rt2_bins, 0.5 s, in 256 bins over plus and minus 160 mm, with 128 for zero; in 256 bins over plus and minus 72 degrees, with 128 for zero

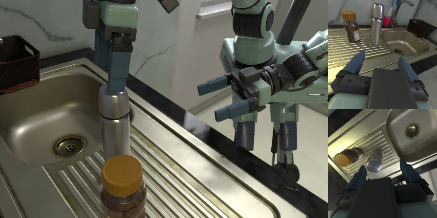R 331 -587 1015, 6 -14 -99, -94 -34 -1, 94. L 273 -366 912, 18 -94 -30, -98 -19 0, 94. Camera 740 -529 1235, -80 9 -59, 7 100 7

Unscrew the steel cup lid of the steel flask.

0 142 133 131 128 128 128 0 128 128 128 128 128 128 0
